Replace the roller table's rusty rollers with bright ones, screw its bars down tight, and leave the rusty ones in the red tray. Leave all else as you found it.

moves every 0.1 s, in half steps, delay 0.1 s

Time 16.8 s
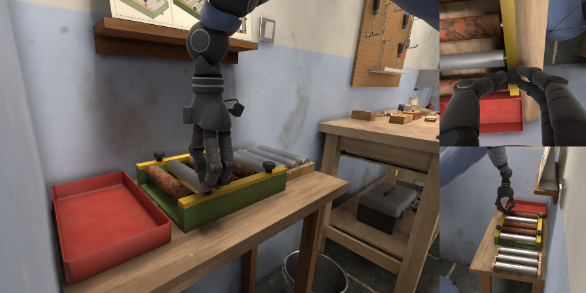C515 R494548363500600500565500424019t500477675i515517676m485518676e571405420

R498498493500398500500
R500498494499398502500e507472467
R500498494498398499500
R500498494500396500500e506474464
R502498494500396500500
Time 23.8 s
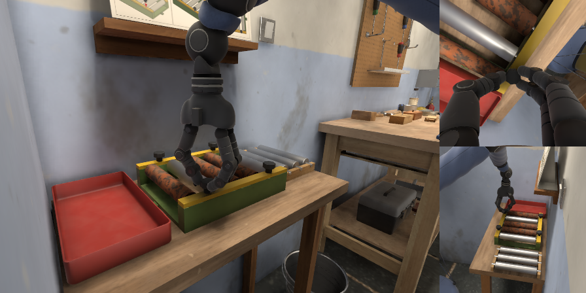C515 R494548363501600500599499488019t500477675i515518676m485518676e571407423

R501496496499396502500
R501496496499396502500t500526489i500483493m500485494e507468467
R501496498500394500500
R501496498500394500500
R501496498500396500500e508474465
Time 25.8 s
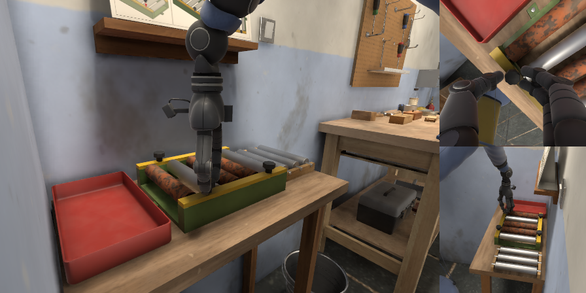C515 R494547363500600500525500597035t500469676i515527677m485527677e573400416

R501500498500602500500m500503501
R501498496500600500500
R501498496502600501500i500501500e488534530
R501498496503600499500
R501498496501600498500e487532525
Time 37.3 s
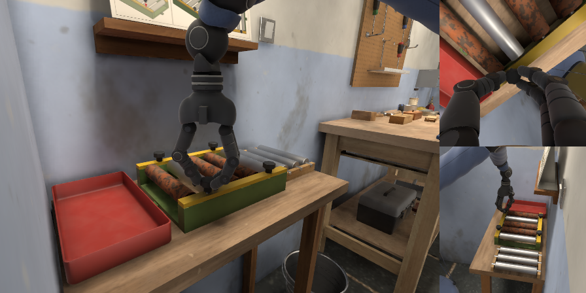C515 R494547363500600500600500508019t500477676i515518677m485518677e571407423

R501498498499398502500e510472472
R501498498499398502500
R501496498500398500500
R501498498500398500500e505474466
R499498497498398499500
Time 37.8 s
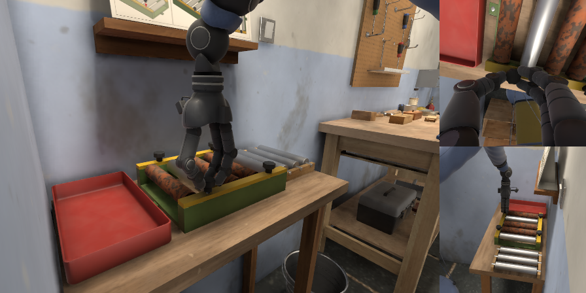C515 R494547363500600500544500590019t500477675i515518677m485518677e573399414

R501498498498398499500e504474463
R498498499500398500500t500525489i500481493m500483493
R499496497500398500500
R499496497500398500500
R498494499499400502500e508476458
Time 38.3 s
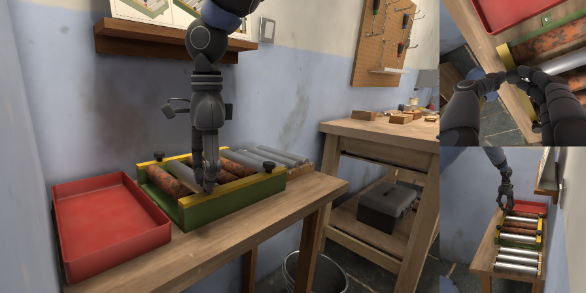C515 R494547363501600500461500592019t500477676i515518677m485518677e575392403

R499490497499432502500
R499488497500472500500e503500505
R498490499e498510518
hold
hold
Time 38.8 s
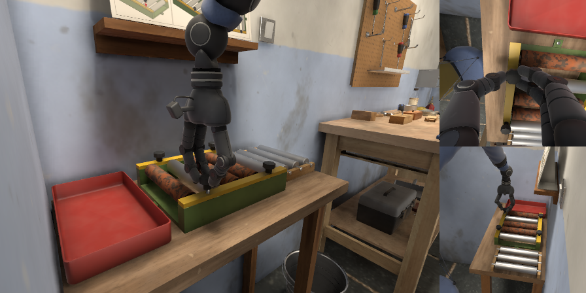C515 R494546363501600500435501576019t500477676i515518677m485518677e576390402

R502482494500508500500
R506468489499520502500
R515474482501550503500e504512537
R524492474502578501500e488536559
R525502470501592498500e482542553
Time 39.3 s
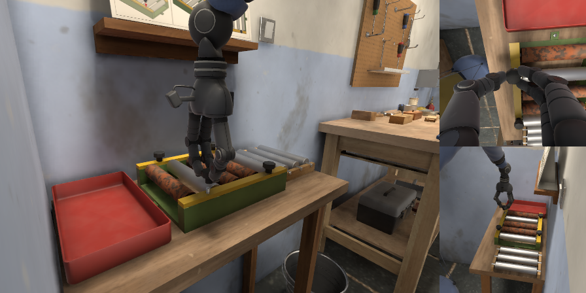C515 R497541360499600500464500593019t500477676i515518677m485518677e577392409

R523502470500594500500e486532535
R525502469500594500500e487528527
R525502469500592500500e485528525
R522508472501592498500i500481491e482532523
R518512477501594498500e480534523
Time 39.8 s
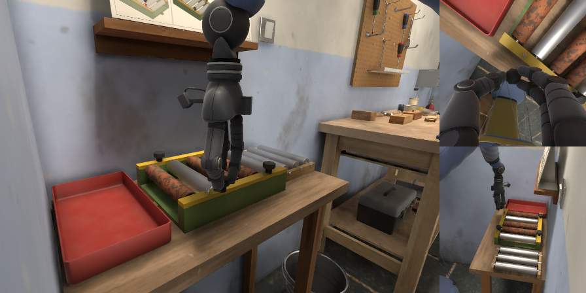C515 R503543353500600500547500588019t500477676i515518677m485518677e575399417

R515532480500574500500
R514560484500542500500
R509578486500518500500
R504578493502510501500
R501562496502506501500e466540499
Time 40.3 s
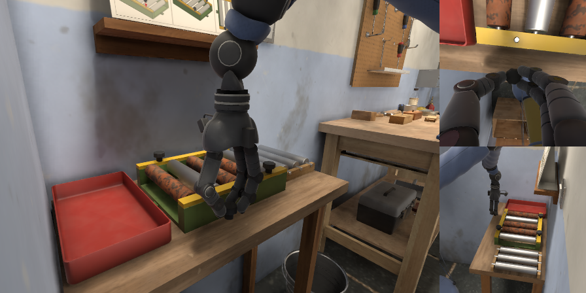C515 R505560349500600500578500563019t500477676i515518677m485518677e565411420

R503542499500504500500t500523490i500482492e477528499
R501522498500506500500t500512496i500491497m500492497
R501508498500508500500t500499500i500500501m500500501
R501502498499506502500t500498500i500501500m500501500
Rt500498500i500503500m500503500
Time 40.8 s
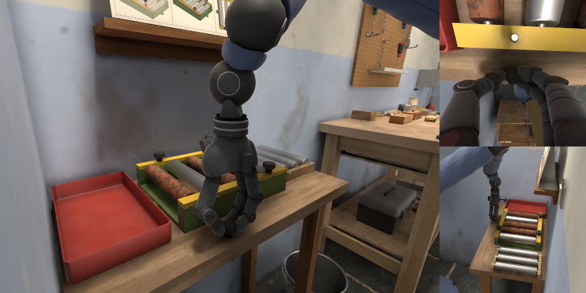C515 R505565349500600500581500559022t500475676i515519678m485520677e562415420

Rt500497500i500504500m500504500
Rt500495500i500509500m500508500
Rt500494500m500508500
Rt500497501m500506501
R501482498i500503501
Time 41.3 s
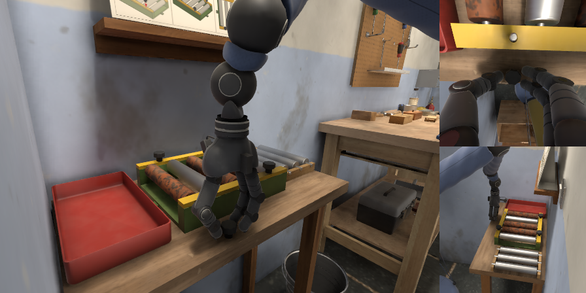C515 R505565349500600500581501559037t500469676i515528677m485528677e562416420

R501458498
R504428501500504500500
R509406505501506498500e549448506
R514416515503532499500e547458516
R518448523502570501500e533490534
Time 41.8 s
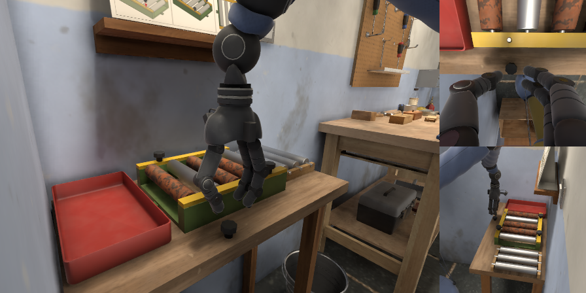C515 R507547351499600500586500551039t500469677i515530678m485530678e572405422

R519478532500594500500e524514548
R521488537499600497500e522520554
R524488540501602498500e522520552
R527488539503602499500e524520553
R528488537503602499500e526520549
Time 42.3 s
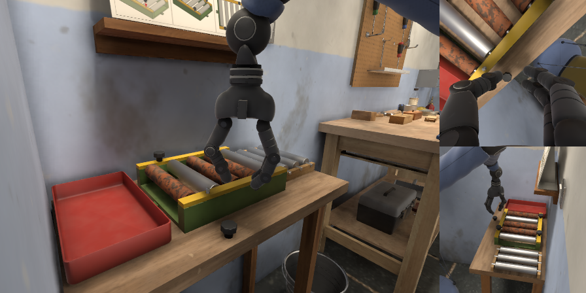C515 R514543363500600500589500455039t500469677i515530678m485530678e579409436

R527488539501602498500e528518548
R525488538500602500500e530518548
R525490538502600501500e531518546
R525488538503600499500e529518544
R525488538501602498500e532518543
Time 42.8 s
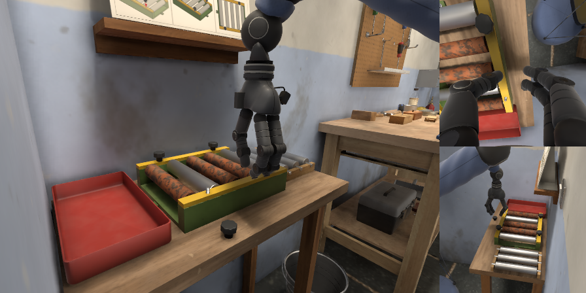C515 R520541372499600500525500403039t500469677i515530678m485530678e588414448

R527488539501602498500e534518543
R527488539500602500500e536518542
R525488538502602501500e535518539
R525492538501602498500e534518537
R526496536501602498500e534520537
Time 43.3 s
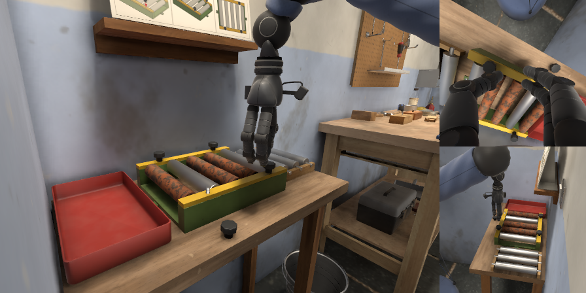C515 R527538383500600500436500423039t500469677i515530678m485530678e598418459

R524498536500600500500e534522537
R523504533502596501500e531524534
R523508533503588499500e526524530
R518518523501568498500e516526527
R510530514500544500500
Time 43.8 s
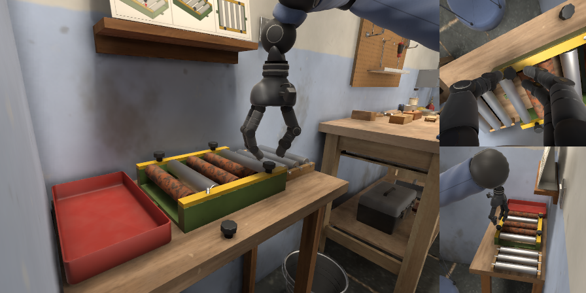C515 R533541393500600500400500498039t500469677i515530678m485530678e606423467

R506536506500522500500
R502532501500508500500t500502500i500499500m500499500
R499520497t500510500i500490500m500491500
R497510497502500501500t500512500i500488500m500488500
R497502497t500502499i500498499m500499499
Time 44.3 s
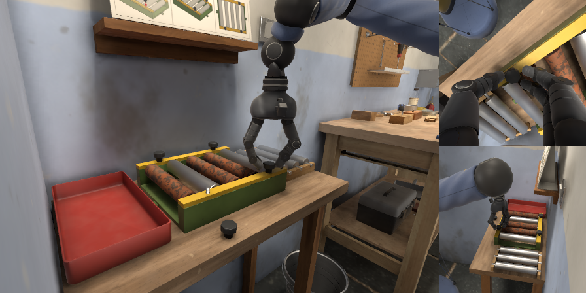C515 R533548393500600500400500504024t500475678i515521678m485521678e604428469

Rt500508496i500497498m500497498
Rt500517492i500492496m500491496
Rt500527488i500483493m500483493
Rt500527488i500484494m500485494
R497496497500474500500t500528488i500484494m500485495
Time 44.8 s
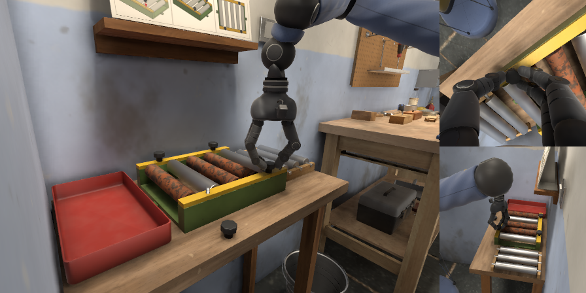C515 R533548393500600500400500504019t500477675i515519676m485518675e603428469

R495496496500434500500e503490497
R495496496500408500500
R495496496499400502500e506488496
R497496497499398502500
R497496495500398500500e504488495
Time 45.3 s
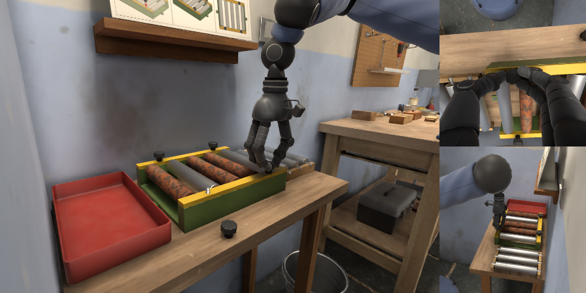C515 R533548394500600500425500434019t500477676i515519676m485518676e604425467

R496496494500398500500
R497496495500398500500e504488495
R497496495500398500500
R498496493500400500500e502488494
R498496493500402500500
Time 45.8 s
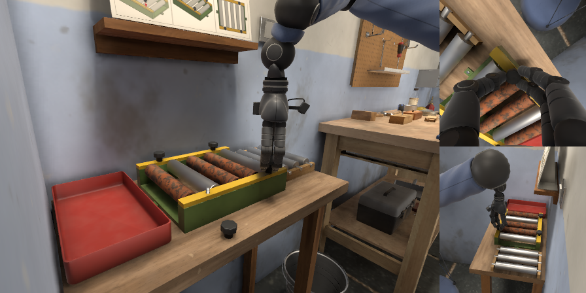C515 R533548394500600500507500400019t500477676i515519676m485518676e604422465

R500496494500402500500e504488495
R500496494500402500500
R500496494500402500500e506488496
R501496496500402500500
R501496496500404500500e506488496
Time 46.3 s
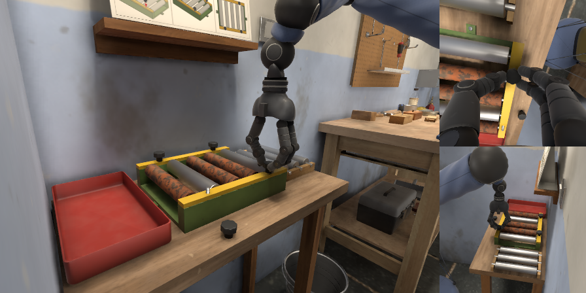C515 R533548394500600500586500449019t500477675i515519676m485518676e605418463

R501496496500404500500
R501496496500402500500e504488493
R503496497500402500500
R503496499500404500500i500483493m500484493e504488493
R503496499500404500500
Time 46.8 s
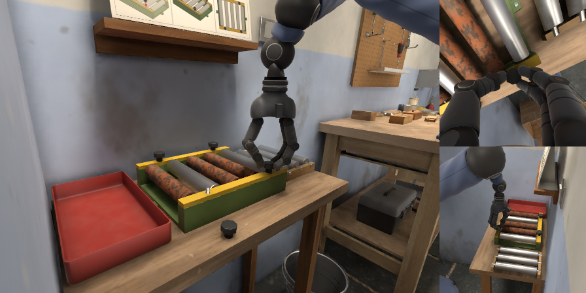C515 R533548393500600500597500526019t500478675i515519676m485519676e605415461

R503496499500404500500e504488493
R502496501500404500500
R500496500500404500500e504488493
R500496500500404500500
R499496502500404500500e504488493
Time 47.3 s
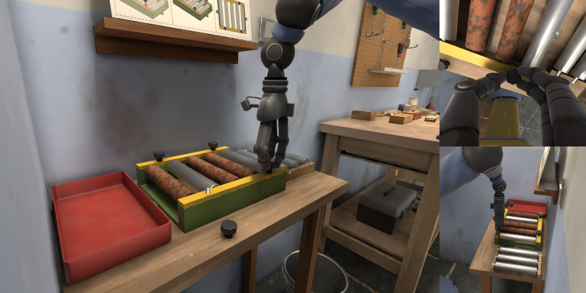C515 R533548393500600500541500591019t500478675i515519676m485519676e606411458

R499496502500404500500
R497496501500402500500e503486491
R497496501500400500500
R497496501500398500500e503486491
R496496501499420502500t500515494i500491497m500491497
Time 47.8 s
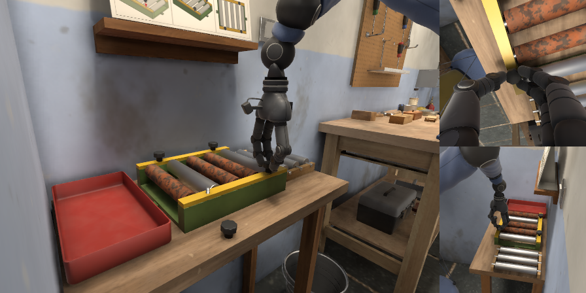C515 R534548393501600500446500584019t500477676i515519676m485518676e606407455

Rt500502500i500499500m500499500
R496496501500512500500t500499500i500501500m500501500
R496498499502558501500t500498500i500503500m500503500e498508506
R499498497502588501500t500498499i500504500m500504500
R501496498502598501500t500497499i500507500m500507500e499516515
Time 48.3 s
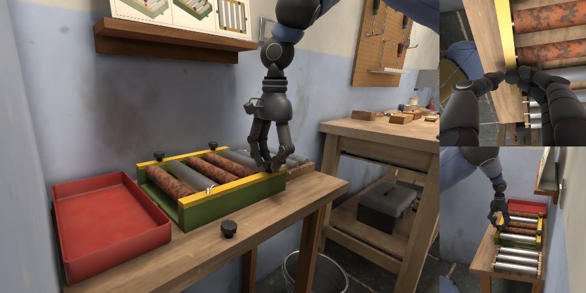C515 R533548393500600500471500596026t500473676i515521676m485521676e606408455

R501498498500598500500t500496500i500507501m500507501
R501498496500596500500i500506501m500506501e499516515
R501498496502596501500m500504501
R501496496502596501500i500502501e500514513
R503498497500598500500
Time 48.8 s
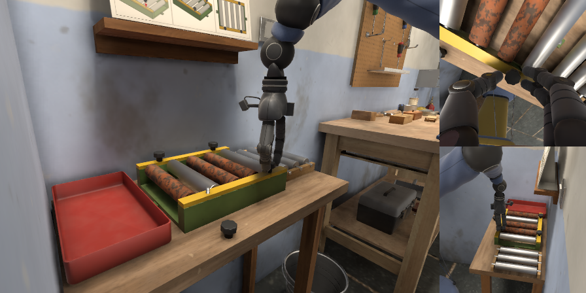C515 R533548393500600500564500577038t500469676i515529678m485529677e606411459

R501498498500598500500m500501501e501518515
R501498498502596501500
R501498496502596501500e497514509
R502498494500596500500
R501498496500596500500e499516510
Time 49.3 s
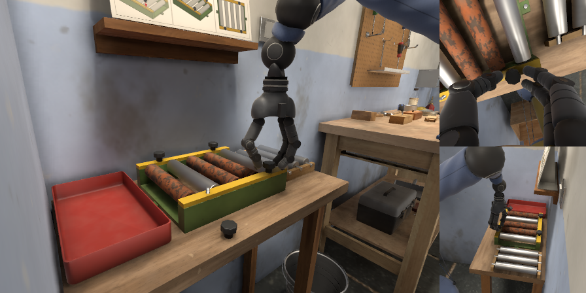C515 R533548393500600500600500498038t500469676i515529678m485530678e606415461

R501498498500596500500
R499498496500596500500
R499498496500596500500e497516509
R501498498503596499500
R501496498503596499500e497512508
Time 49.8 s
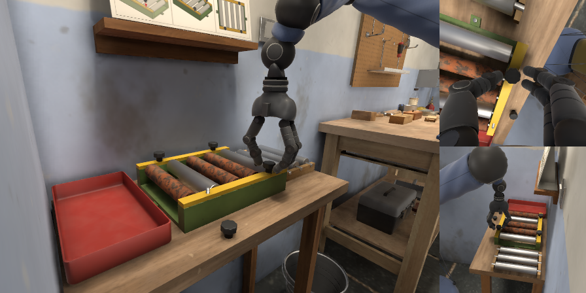C515 R533548393500600500562500421038t500469676i515529678m485530678e605419463

R499498496500598500500
R499498497500596500500e501516511
R501498498500596500500
R499496497502596501500e499514510
R499498497502598501500
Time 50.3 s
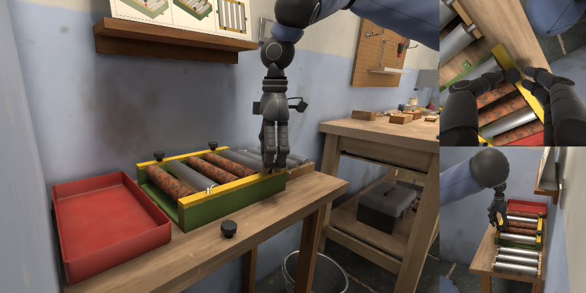C515 R533548393500600500486500401038t500469676i515529678m485530678e604422466

R499498497500596500500e499514508
R501500498500596500500
R501498498500596500500
R501498498500596500500e499516508
R501496498500596500500
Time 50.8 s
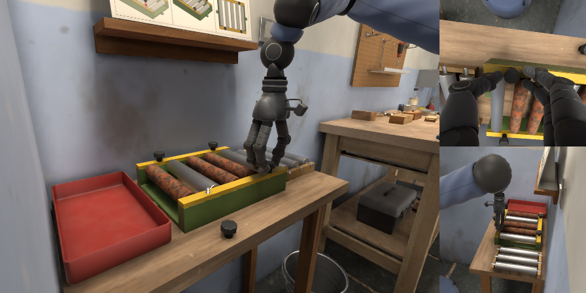C515 R533548393500600500414500449038t500469676i515529678m485530678e604426467

R501496496502596501500e499512508
R501498498502578501500t500508500i500492500m500491500
R501498498500544500500t500511500i500488500m500488500
R501498498500516500500t500511500i500489500m500489500
Rt500504498i500499499m500498499
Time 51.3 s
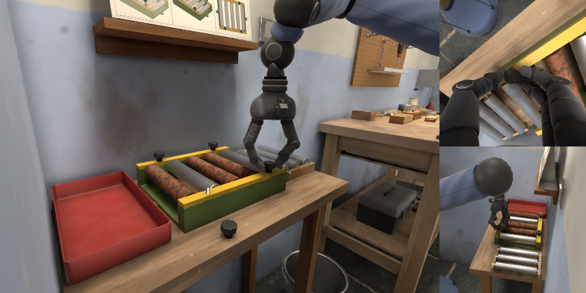C515 R533548394500600500400500503023t500474678i515520678m485519678e604428469

R497498495500500500500t500513494i500495496m500494496
R497500497t500523489i500487493m500487493
Rt500525488i500486493m500486493
R497496497500476500500t500528488i500483494m500484494
R497494495500438500500e505490497
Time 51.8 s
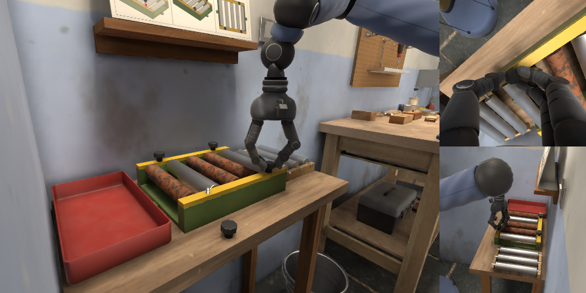C515 R533548393501600500400501497019t500476675i515518676m485517676e603428469

R497494495499412502500
R497494495499402502500m500484494e508486496
R497496495500400500500
R498496493500398500500e502488494
R498496493500398500500
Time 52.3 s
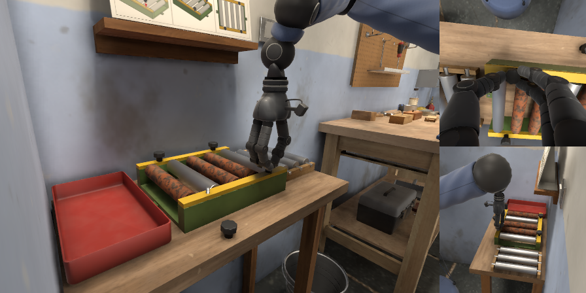C515 R533548393500600500437500423019t500476676i515518676m485517676e604424467

R500496494500400500500e504488495
R500496494500400500500
R500496494500398500500e506488496
R500496494500398500500
R502496494500400500500e506488496
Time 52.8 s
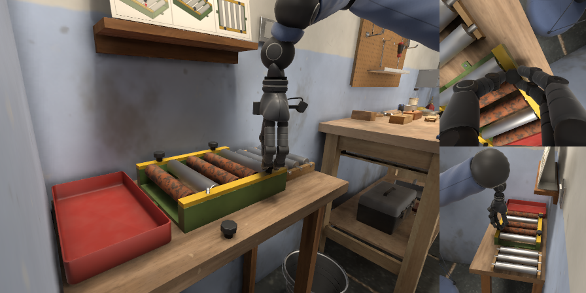C515 R533548393500600500522500402019t500476676i515518676m485517676e604421465

R502496494500400500500
R501496496500400500500e506488496
R501496496500398500500
R501496496500398500500e506486496
R501496496500400500500
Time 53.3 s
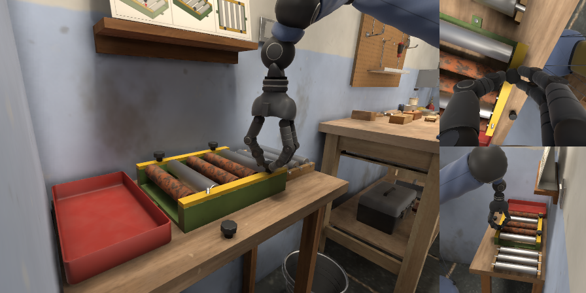C515 R533548393500600500590500457019t500477676i515518676m485517676e605417462

R501496496500400500500e506488496
R503496497500400500500
R503496499500402500500e506488494
R501496498500402500500
R501496498500402500500e504488493
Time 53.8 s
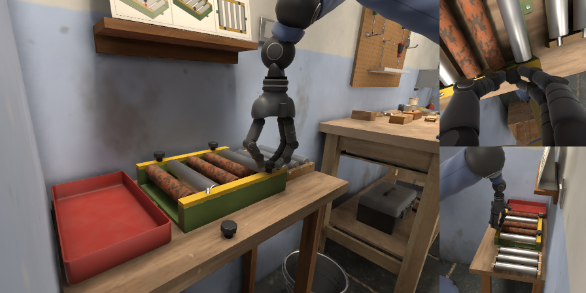C515 R533548393500600500589500545019t500477676i515519676m485518677e605414460

R501496498500402500500
R500496500500402500500e504488493
R500496500498402499500
R500496500498402499500e506488494
R498496499500402500500
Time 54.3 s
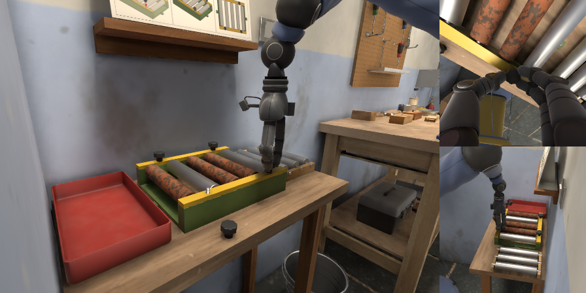C515 R533548393501600500510500599019t500477676i515518676m485517677e606410457

R498496499499402502500e503486491
R498496499499402502500
R496496499500404500500t500525489
R496496499500430500500t500512495i500492497m500492497
R496496499500472500500t500499500i500500501m500501500
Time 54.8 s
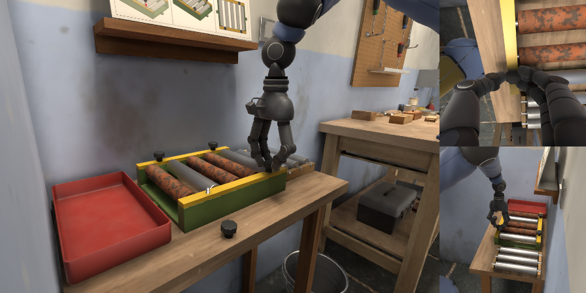C515 R533548393500600500441500581019t500476676i515518676m485518677e606407455

R498496499500522500500t500499500i500502500m500502500e503502503
R499496497500566500500t500499500i500503500m500503500
R499498496500592500500t500498500i500504500m500504500e499516515
R501498498500598500500t500495500i500507501m500508501
R501498498502598501500t500494500i500507501m500509501e499516515
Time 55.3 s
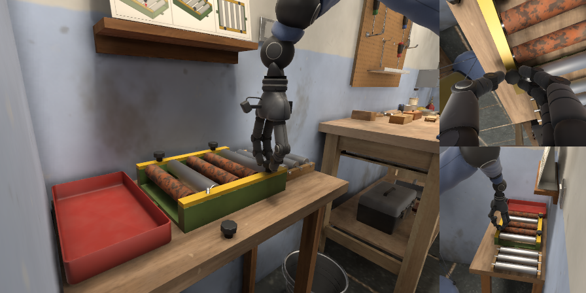C515 R533548394500600500492500600029t500471676i515523677m485523677e606409457

R501498496502598501500t500498500i500506501m500506501
R501498496502596501500e500516513
R503498497500596500500i500502500m500501500
R501496496500596500500m500501500e500516513
R501498496500596500500i500501500
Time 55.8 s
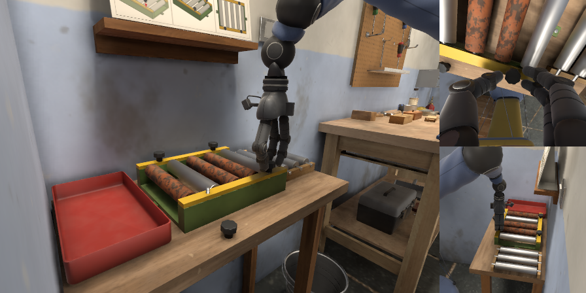C515 R533547393500600500573500568037t500469676i515529678m485529678e606413460

R501498496502596501500e496516511
R501498496502598501500
R501498496500596500500e499514510
R501498498500596500500
R501498498500596500500
